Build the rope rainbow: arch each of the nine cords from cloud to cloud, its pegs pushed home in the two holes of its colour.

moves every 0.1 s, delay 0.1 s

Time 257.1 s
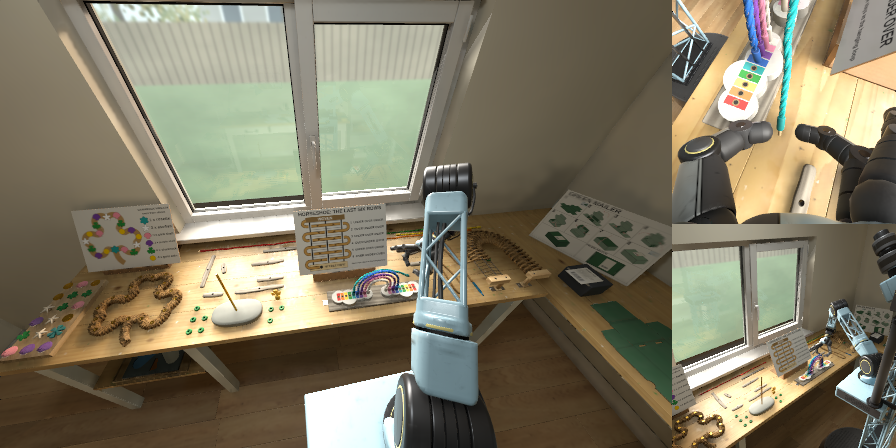C541 R593716418444578472455499589027t500474658i530625657m500524660r470625657e579579377

R489512493498502501500
R491510495499501500500
R494507497
R496505499
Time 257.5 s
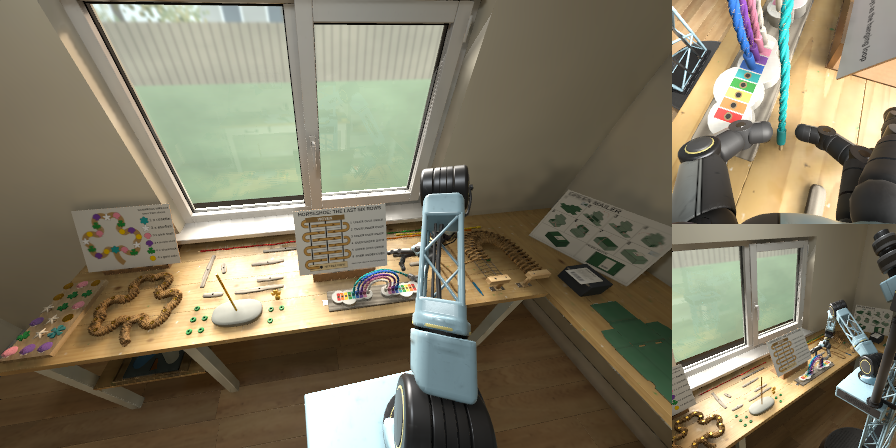C541 R589721416442577472458502591026t500474658i530625657m500524660r470625657e578581378

hold
hold
hold
Rt500500501
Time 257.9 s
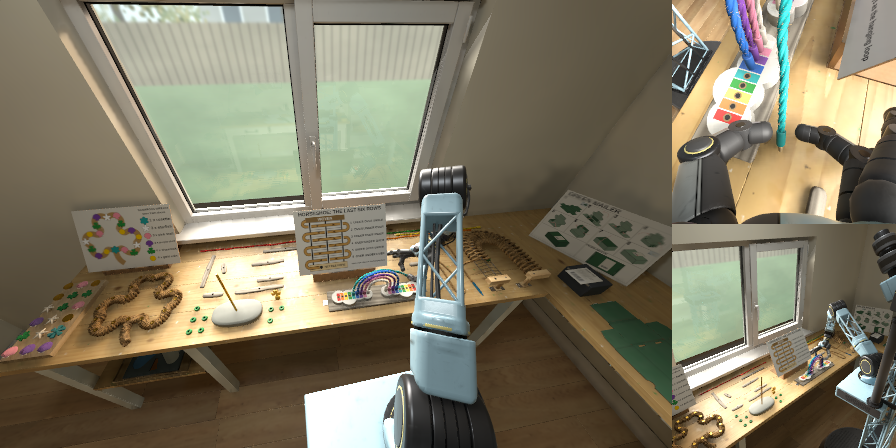C541 R589721416443577471457503590027t500474657i530625657m500524660r470625657e577582379

R498503499
hold
hold
hold
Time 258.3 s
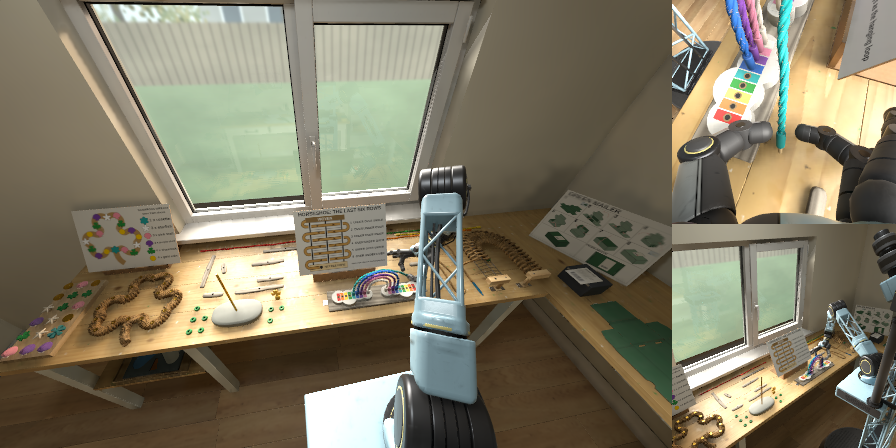C541 R589721416443577471457503590027t500474658i530625657m500524660r470625657e577582379

hold
hold
hold
hold
